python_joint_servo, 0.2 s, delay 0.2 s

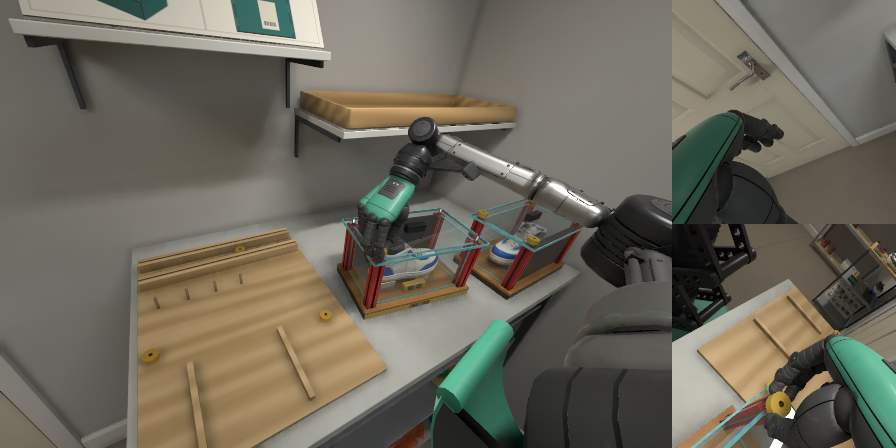R joints 138 91 -123 92 127 -98 -89, 375 -435 175, -1 -1 -100, -8 100 -1, 16, tips 15 30 124, 24 61 125, 6 63 125, -10 40 60, -21 40 55. L joints 91 67 -39 116 80 -106 40, 444 285 371, 0 1 -100, -100 0 0, 96, tips 15 12 123, 21 -106 124, 4 -106 125, -13 -107 122, -28 -104 102. Torso joints 236. Base. Head -42 26. Camera 128 -61 490, 61 -60 -52, -66 -75 9
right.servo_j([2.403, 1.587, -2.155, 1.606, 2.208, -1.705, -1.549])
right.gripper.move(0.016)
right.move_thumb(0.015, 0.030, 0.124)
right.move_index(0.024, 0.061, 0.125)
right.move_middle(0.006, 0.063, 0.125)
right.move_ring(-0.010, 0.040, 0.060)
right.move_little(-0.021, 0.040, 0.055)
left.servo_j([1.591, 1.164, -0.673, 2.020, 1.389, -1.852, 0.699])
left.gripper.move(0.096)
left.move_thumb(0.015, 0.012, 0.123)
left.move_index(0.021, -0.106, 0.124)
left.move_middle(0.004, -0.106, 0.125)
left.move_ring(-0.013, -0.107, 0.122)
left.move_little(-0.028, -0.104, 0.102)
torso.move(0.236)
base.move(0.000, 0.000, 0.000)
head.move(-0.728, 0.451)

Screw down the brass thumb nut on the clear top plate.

right.servo_j([2.391, 1.926, -1.983, 1.957, 1.842, -1.366, -0.664])
right.gripper.move(0.001)
right.move_thumb(0.016, 0.047, 0.119)
right.move_index(0.022, 0.053, 0.122)
right.move_middle(0.006, 0.056, 0.122)
right.move_ring(-0.010, 0.041, 0.057)
right.move_little(-0.021, 0.041, 0.051)
left.servo_j([1.593, 1.160, -0.675, 2.016, 1.386, -1.853, 0.698])
